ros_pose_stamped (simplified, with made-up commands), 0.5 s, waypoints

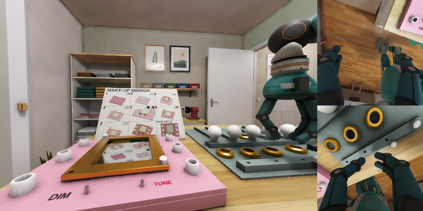R 322 -416 94, 0 0 -100, -66 -75 0, 20, tips 0 -19 146, 12 18 147, -12 18 146. L 320 301 218, 0 0 -100, 0 -100 0, 126, tips 0 75 145, 12 -74 147, -12 -74 147. Base. Head -20 2. Camera 185 -31 172, 94 -34 -3, -34 -94 0
right_pose: {position: {x: 0.3218, y: -0.4163, z: 0.0936}, orientation: {x: 0.935, y: -0.356, z: -0.001, w: 0.002}}
right_gripper: {position: 0.0200}
right_thumb: {thumb_x: 0.0000, thumb_y: -0.0194, thumb_z: 0.1458}
right_index: {index_x: 0.0115, index_y: 0.0177, index_z: 0.1468}
right_middle: {middle_x: -0.0115, middle_y: 0.0177, middle_z: 0.1464}
left_pose: {position: {x: 0.3201, y: 0.3010, z: 0.2179}, orientation: {x: 1.000, y: 0.000, z: 0.000, w: 0.000}}
left_gripper: {position: 0.1261}
left_thumb: {thumb_x: 0.0000, thumb_y: 0.0751, thumb_z: 0.1454}
left_index: {index_x: 0.0115, index_y: -0.0741, index_z: 0.1465}
left_middle: {middle_x: -0.0115, middle_y: -0.0741, middle_z: 0.1465}
base: {forward: 0.0000, left: 0.0000, turn_left: 0.000}
head: {pan: -0.346, tilt: 0.028}

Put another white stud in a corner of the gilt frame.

right_pose: {position: {x: 0.2940, y: -0.4795, z: 0.0683}, orientation: {x: 0.923, y: -0.385, z: -0.001, w: -0.001}}
right_gripper: {position: 0.0204}
right_thumb: {thumb_x: 0.0000, thumb_y: -0.0195, thumb_z: 0.1459}
right_index: {index_x: 0.0115, index_y: 0.0180, index_z: 0.1468}
right_middle: {middle_x: -0.0115, middle_y: 0.0181, middle_z: 0.1465}
left_pose: {position: {x: 0.3202, y: 0.3009, z: 0.2179}, orientation: {x: 1.000, y: 0.000, z: 0.000, w: 0.000}}
base: {forward: 0.0000, left: -0.0001, turn_left: 0.000}
